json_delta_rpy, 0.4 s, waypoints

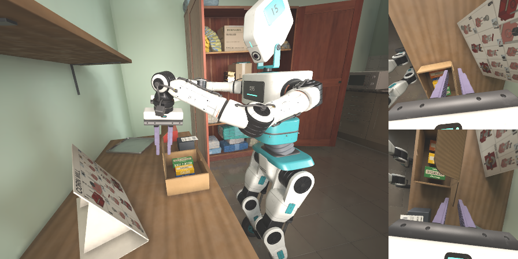R 613 -191 1030, 11 19 -97, 99 0 12, 29. L 612 202 1028, 11 -19 -98, 99 0 11, 30. Base. Camera 595 823 1296, -16 -94 -30, -98 19 -6

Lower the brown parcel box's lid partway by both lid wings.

{"right": {"position": {"x": 0.2, "y": 4.5, "z": -24.4}, "rotation": {"roll": -0.1, "pitch": 5.2, "yaw": -0.5}, "grip": 0.00}, "left": {"position": {"x": 1.4, "y": -5.1, "z": -23.5}, "rotation": {"roll": -0.1, "pitch": 4.6, "yaw": 0.0}, "grip": 0.00}}
